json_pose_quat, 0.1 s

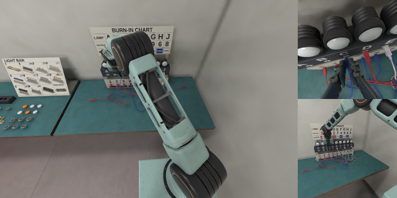R 705 299 170, 49 -1 -87, -2 -100 0, 11. Camera -5 130 708, 64 -4 -77, -6 -100 0
{"arm": {"position": [0.705, 0.299, 0.170], "rotation": [0.004, 0.968, -0.009, 0.252], "gripper": 0.011}}

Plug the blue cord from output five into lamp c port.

{"arm": {"position": [0.713, 0.298, 0.170], "rotation": [0.002, 0.966, -0.007, 0.257], "gripper": 0.006}}
